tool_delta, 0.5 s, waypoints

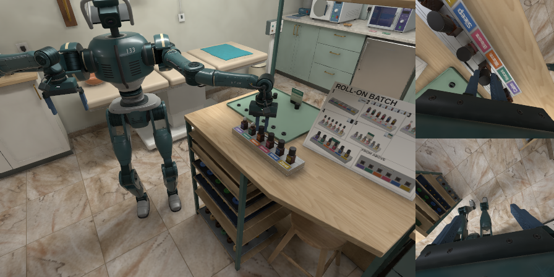R -572 454 837, 0 100 0, -97 0 -22, 110. L 211 589 854, 2 100 -1, -95 2 30, 24. Base. Camera 685, -2 60 80, 100 4 0

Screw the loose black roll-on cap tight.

R500500500 L500500500500499521476 B500500500
